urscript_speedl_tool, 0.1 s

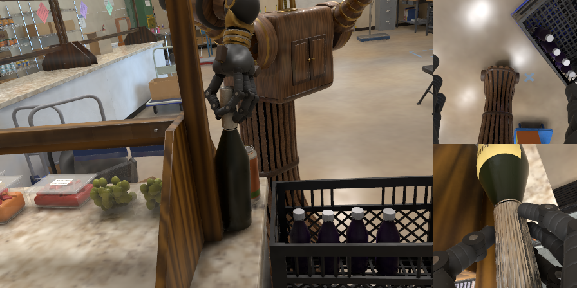R -8 220 761, -27 89 -38, 81 -1 -59, 26, tips 0 -16 141, 23 22 145, 0 28 147, -23 4 139. L 627 104 1026, 0 100 0, -81 0 -58, 126, tips 0 76 145, 23 -74 147, 0 -74 147, -23 -74 147. Camera 1415, -4 35 93, 99 13 0

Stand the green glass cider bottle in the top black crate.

speedl(in_tool([-0.018, 0.003, -0.045, -0.02, 0.11, 0.02]), a=5) # right
rq_move(233) # right
set_thumb([0.000, 0.000, 0.000]) # right
set_index([0.000, 0.000, 0.000]) # right
set_middle([0.000, 0.000, 0.000]) # right
set_ring([0.000, 0.000, 0.000]) # right
speedl(in_tool([0.000, 0.000, 0.000, 0.00, 0.00, 0.00]), a=5) # left
rq_move(0) # left
set_thumb([0.000, 0.000, 0.000]) # left
set_index([0.000, 0.000, 0.000]) # left
set_middle([0.000, 0.000, 0.000]) # left
set_ring([0.000, 0.000, 0.000]) # left
